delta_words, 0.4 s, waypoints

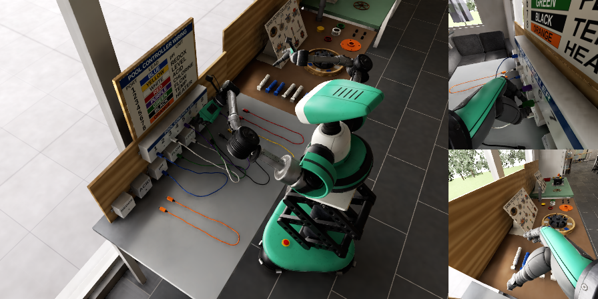R 288 1090 1437, -60 71 36, 52 0 85, 96, tips 15 -12 123, 21 106 124, 4 106 125, -13 107 122, -28 104 102. L -127 1141 1057, -46 84 27, 50 0 86, 2, tips 16 -36 124, 16 -61 125, 7 -45 64, -11 -43 57, -22 -42 51. Base. Camera 1353, 0 79 61, 100 0 0

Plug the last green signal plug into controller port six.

R right 0t500500500i500500500m500500500r500500500l500500500 L left 6 down 1 away 5 tipaway 0 close 2t501494498i501507498m500500500r500500500l501501501 B500500500
